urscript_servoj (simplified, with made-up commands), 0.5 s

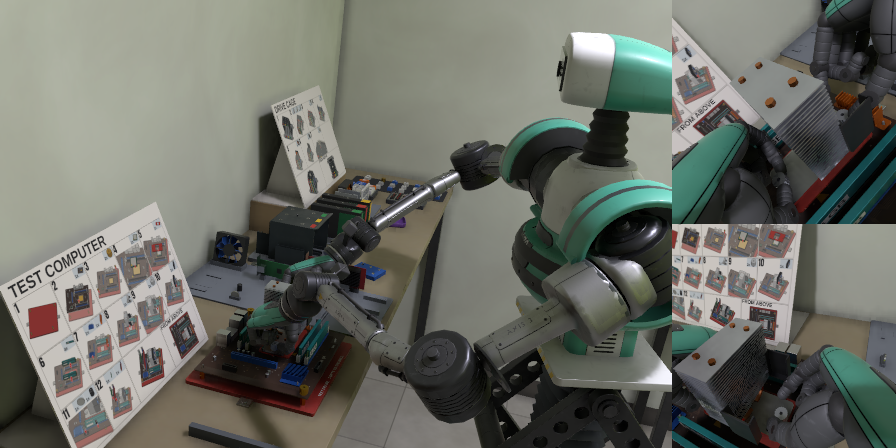R joints 47 72 -74 109 44 -17 80, 489 -196 895, 11 64 -76, 99 -14 2, 11, tips 15 29 124, 15 65 126, 7 44 74, -10 41 66, -22 40 59. L joints 55 15 -71 80 40 -52 33, 515 -98 862, -6 -13 -99, -84 54 -3, 2, tips 16 -34 106, 19 -60 108, 6 -43 70, -10 -40 63, -21 -39 56. Torso joints 320. Base. Camera 434 1057 1565, -1 -94 -35, -99 -3 10
right: servoj([0.8242, 1.2484, -1.2910, 1.9049, 0.7742, -0.2955, 1.3978])
right: rq_move(227)
right: set_thumb([0.015, 0.029, 0.124])
right: set_index([0.015, 0.065, 0.126])
right: set_middle([0.007, 0.044, 0.074])
right: set_ring([-0.010, 0.041, 0.066])
right: set_little([-0.022, 0.040, 0.059])
left: servoj([0.9573, 0.2545, -1.2475, 1.3974, 0.6966, -0.9135, 0.5827])
left: rq_move(249)
left: set_thumb([0.016, -0.034, 0.106])
left: set_index([0.019, -0.060, 0.108])
left: set_middle([0.006, -0.043, 0.070])
left: set_ring([-0.010, -0.040, 0.063])
left: set_little([-0.021, -0.039, 0.056])
set_torso([0.320])
set_base([0.000, 0.000, 0.0000])

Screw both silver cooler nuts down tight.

right: servoj([0.8205, 1.2475, -1.2872, 1.9079, 0.7654, -0.2993, 1.4046])
right: set_thumb([0.015, 0.028, 0.124])
right: set_index([0.015, 0.065, 0.125])
right: set_ring([-0.010, 0.040, 0.065])
right: set_little([-0.022, 0.040, 0.058])
left: servoj([0.8686, 0.1323, -1.2186, 1.4349, 0.2042, -1.2794, 1.2964])
left: rq_move(255)
left: set_thumb([0.020, -0.047, 0.099])
left: set_index([0.021, -0.046, 0.100])
left: set_middle([0.006, -0.043, 0.064])
left: set_ring([-0.010, -0.041, 0.057])
left: set_little([-0.021, -0.041, 0.052])
set_base([0.000, 0.000, 0.0002])
